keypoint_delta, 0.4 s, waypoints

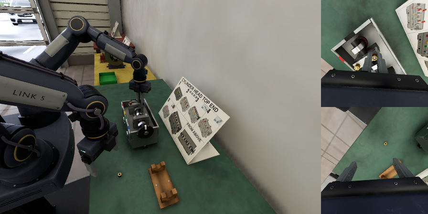R -159 424 291, 0 100 0, 37 0 93, 93. L -91 463 707, 0 100 0, 94 0 -34, 12. Base. Camera 629, 3 58 82, 100 -5 0

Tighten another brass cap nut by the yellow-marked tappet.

R500500500 L499499500479499493525499509 B500500500
